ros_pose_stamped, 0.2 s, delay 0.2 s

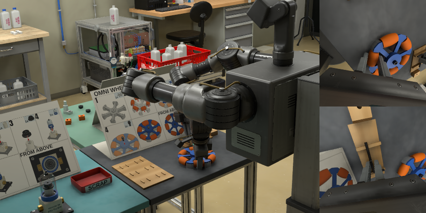R 576 -74 865, -27 1 -96, -96 6 27, 11. L 373 68 863, 28 -20 -94, 77 -54 34, 29. Base. Camera -805 1187 1697, 73 -58 -34, -64 -77 -5
right_pose: {position: {x: 0.5757, y: -0.0743, z: 0.8648}, orientation: {x: 0.680, y: -0.721, z: -0.097, w: 0.093}}
right_gripper: {position: 0.0114}
left_pose: {position: {x: 0.3728, y: 0.0680, z: 0.8633}, orientation: {x: 0.875, y: 0.452, z: 0.080, w: 0.155}}
left_gripper: {position: 0.0286}
base: {forward: 0.0000, left: 0.0000, turn_left: 0.000}

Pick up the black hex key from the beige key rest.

right_pose: {position: {x: 0.5757, y: -0.0744, z: 0.8687}, orientation: {x: 0.680, y: -0.721, z: -0.097, w: 0.093}}
right_gripper: {position: 0.0000}
left_pose: {position: {x: 0.3727, y: 0.0679, z: 0.8634}, orientation: {x: 0.875, y: 0.452, z: 0.080, w: 0.156}}
left_gripper: {position: 0.0146}
